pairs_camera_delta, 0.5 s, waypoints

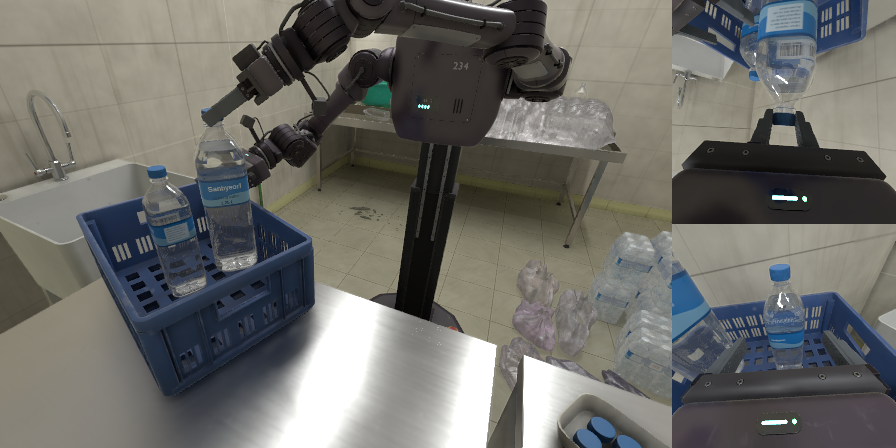R -272 -76 713, -74 58 -34, -63 -40 67, 110. L -192 -173 518, -83 52 18, 13 50 -86, 31. Camera 533, 1 -87 -50

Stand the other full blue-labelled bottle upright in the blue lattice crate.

R: position x=+0 y=-1 z=+1 rotation rx=-0.1 ry=+0.0 rz=+0.1 | L: position x=+0 y=+84 z=+49 rotation rx=+0.0 ry=-0.1 rz=+0.3 grip=-31
